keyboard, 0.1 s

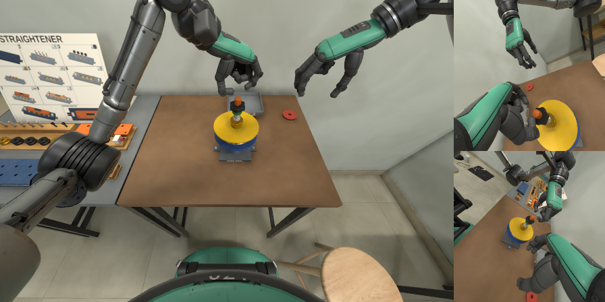R 221 218 344, 0 100 -1, -99 0 17, 62, tips 15 8 124, 24 85 126, 6 86 126, -10 40 66, -22 39 60. L 30 227 350, 6 100 2, -92 7 -39, 16, tips 17 -25 106, 17 -68 107, 6 -44 74, -10 -40 66, -21 -39 60. Base. Head 0 45. Camera 1268, 0 80 60, 100 0 0

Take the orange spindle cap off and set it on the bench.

L> f4 s2
